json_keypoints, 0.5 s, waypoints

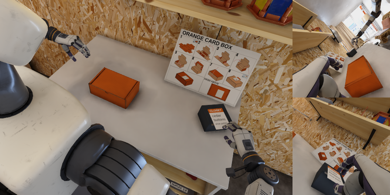R 536 -452 111, 56 43 -71, 56 43 71, 30, tips 15 25 124, 23 69 125, 6 69 126, -10 40 66, -22 39 60. L 511 326 165, 12 -56 -82, -18 80 -57, 85, tips 15 3 124, 23 -96 126, 6 -97 126, -10 -40 66, -22 -39 60. Base. Camera -32 -313 823, 58 27 -77, 50 -86 8
{"right": {"points": [469.2, -503.8, 195.5, 522.4, -462.5, 93.1, 550.4, -441.3, 128.3], "thumb": [15.1, 24.6, 124.2], "index": [23.4, 69.3, 125.3], "middle": [6.1, 69.2, 125.5], "ring": [-9.9, 40.2, 66.1], "little": [-21.6, 39.2, 59.6]}, "left": {"points": [496.7, 393.4, 263.2, 501.8, 368.2, 134.8, 520.5, 284.2, 194.8], "thumb": [15.2, 3.4, 124.3], "index": [23.3, -96.3, 125.7], "middle": [6.5, -96.8, 125.7], "ring": [-10.1, -40.1, 66.2], "little": [-21.6, -38.7, 59.9]}, "base": [0.0, 0.0, 0.000]}

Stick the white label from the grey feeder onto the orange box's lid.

{"right": {"points": [466.7, -531.0, 176.7, 526.9, -482.4, 81.7, 551.5, -462.5, 120.5], "thumb": [15.2, 24.3, 124.3], "index": [23.4, 69.6, 125.3], "middle": [6.1, 69.4, 125.6], "ring": [-10.1, 40.4, 65.8], "little": [-20.8, 39.5, 59.2]}, "left": {"points": [497.0, 393.7, 262.9, 502.0, 368.7, 134.4, 520.7, 284.4, 194.6], "thumb": [15.0, 3.3, 124.2], "index": [23.3, -96.5, 125.7], "middle": [6.5, -97.0, 125.7], "ring": [-10.2, -40.2, 65.9], "little": [-21.4, -38.7, 60.0]}, "base": [-0.1, 0.0, 0.000]}
